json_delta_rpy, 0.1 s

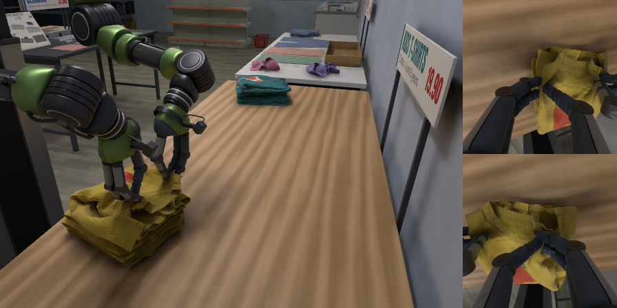R 496 -28 126, 5 5 -100, 14 -99 -5, 0, tips 0 -4 145, 12 3 146, -12 7 147. L 494 87 119, 5 -23 -97, -6 -97 23, 0, tips 0 13 146, 12 -5 148, -12 -5 147. Base. Camera 965 -415 504, -47 76 -45, 85 53 0

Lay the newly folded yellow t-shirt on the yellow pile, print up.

{"right": {"position": {"x": -0.2, "y": -0.3, "z": 0.7}}, "left": {"position": {"x": -0.4, "y": 0.2, "z": 0.7}}}
